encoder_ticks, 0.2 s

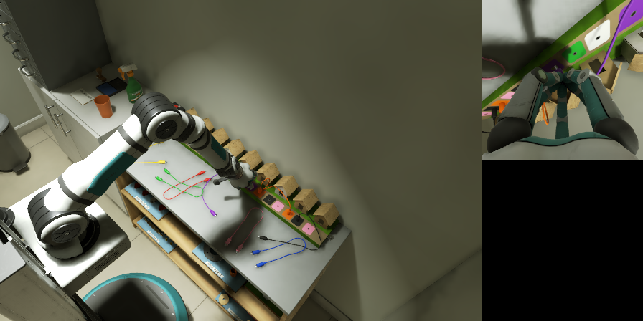R joints 13 52 101 -56 -8 44, 705 -115 74, 54 0 -84, 84 0 54, 9, tips 0 -12 145, 10 -3 145, 10 9 145, -9 10 145, -11 -4 144. Torso joints 774. Base. Camera 17 -603 1203, 51 39 -77, 66 -75 6
2195,2637,3198,1414,1952,2554,9,0,-12,145,10,-3,145,10,9,145,-9,10,145,-11,-4,144,774,0,0,2048

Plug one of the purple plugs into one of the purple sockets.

2202,2648,3179,1349,1953,2612,0,0,-10,144,8,-3,143,6,8,143,-5,7,143,-9,-2,143,774,0,0,2048
